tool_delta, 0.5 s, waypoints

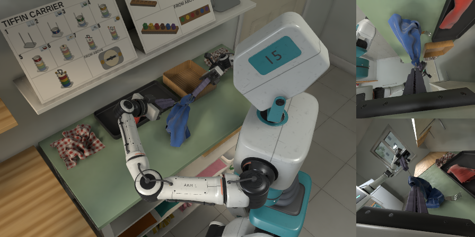R 77 990 1053, -61 14 -78, -42 77 47, 2. L -29 921 932, 63 46 63, -69 -3 72, 3. Base. Camera 1942, 0 74 67, 100 0 0

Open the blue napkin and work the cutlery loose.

R508496501499500500498 L496498498502508500497 B500500500
